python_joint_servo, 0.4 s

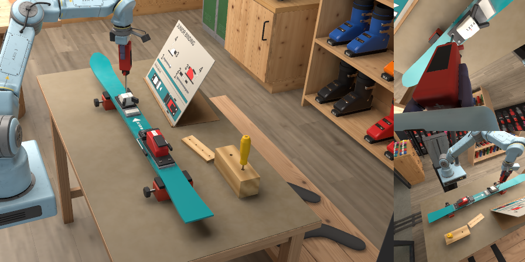R joints 111 -56 108 73 -96 -102 64, 541 352 263, 1 1 -100, -50 -87 -1, 41. Torso joints 569. Base. Camera 37 -1313 1069, 37 75 -55, 91 -41 5
arm.servo_j([1.940, -0.975, 1.886, 1.282, -1.672, -1.783, 1.123])
arm.gripper.move(0.041)
torso.move(0.569)
base.move(0.000, 0.000, 0.000)

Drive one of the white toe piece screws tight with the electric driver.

arm.servo_j([1.938, -0.991, 1.885, 1.287, -1.674, -1.769, 1.118])
arm.gripper.move(0.032)
